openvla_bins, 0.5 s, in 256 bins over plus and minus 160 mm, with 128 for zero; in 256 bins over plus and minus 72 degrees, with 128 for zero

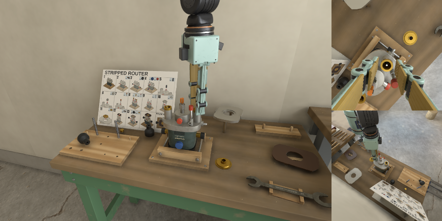R 114 -19 691, 5 89 45, 22 43 -88, 42. Base. Camera 1276, -6 -89 -45

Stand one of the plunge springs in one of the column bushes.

127 115 121 128 128 128 60 128 128 128
